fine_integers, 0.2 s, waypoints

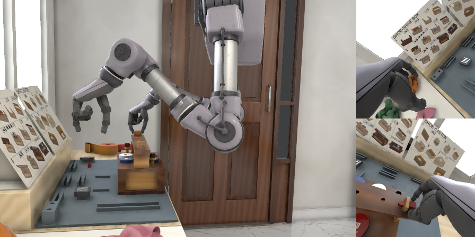R 372 -290 200, -1 6 -100, 100 -1 -1, 12, tips 15 27 124, 22 64 126, 5 44 70, -11 40 62, -27 39 55. L 380 300 294, 0 0 -100, -100 0 0, 38, tips 15 -10 124, 24 -82 125, 5 -44 74, -11 -40 66, -27 -38 59. Base. Camera 58 1234 438, 9 -99 -12, -100 -9 2
37240,-28981,19973,-22013,-21710,-525,1192,1540,2744,12429,2200,6448,12580,500,4423,6956,-1135,3973,6248,-2748,3928,5509,37971,30038,29377,-22169,22213,-26,3786,1478,-1019,12396,2371,-8239,12545,500,-4372,7419,-1129,-3986,6593,-2707,-3774,5947,0,0,0

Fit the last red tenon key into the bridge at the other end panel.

37743,-29056,22260,-22010,-21718,-541,2274,1538,1969,12430,2304,7285,12582,500,4363,7337,-1146,4037,6514,-2755,3851,5815,37978,30025,29379,-22169,22213,-25,3812,1421,-985,12396,2411,-8203,12527,500,-4372,7429,-1155,-4031,6514,-2715,-3787,5935,-9,-1,1
